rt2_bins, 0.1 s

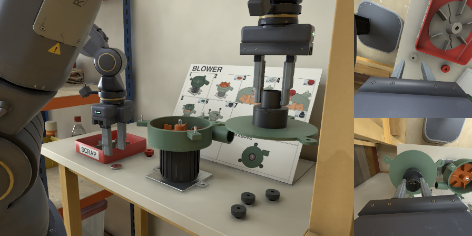R 469 -339 227, 0 0 -100, -20 98 0, 35. L 393 48 58, 0 0 -100, 96 28 0, 44. Base. Camera -8 -564 304, 70 68 -23, 69 -72 0

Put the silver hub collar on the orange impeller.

0 128 128 128 128 128 128 197 128 128 124 128 128 128 152 128 128 128
